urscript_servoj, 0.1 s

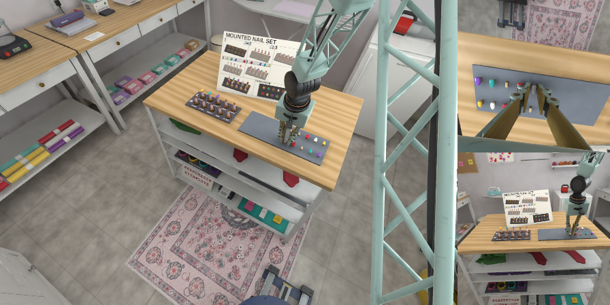R joints -29 47 111 -21 14 48, 721 351 39, 17 0 -98, -1 100 0, 21. Torso joints 217. Camera 44 248 778, 52 31 -80, 51 -86 0
servoj([-0.5068, 0.8245, 1.9381, -0.3613, 0.2411, 0.8406])
rq_move(225)
set_torso([0.217])

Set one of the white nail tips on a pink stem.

servoj([-0.5076, 0.8249, 1.9374, -0.3622, 0.2418, 0.8422])
rq_move(254)
